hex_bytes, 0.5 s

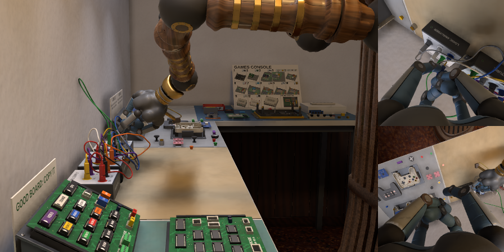R -43 16 1673, 7 99 -13, -87 0 -49, 0, tips 0 21 148, 20 0 179, 0 -24 106, -20 0 179. L -216 274 1418, -72 63 29, 59 77 -23, 0, tips 0 -20 151, 12 0 175, 0 24 107, -13 0 175. Base. Camera 383, 0 18 98, 100 0 0

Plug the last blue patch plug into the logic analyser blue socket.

800800800800800800FFF8007FC81180080080080080080080080080080186E859800800800FFF800800800800800800800800800800800800800800800
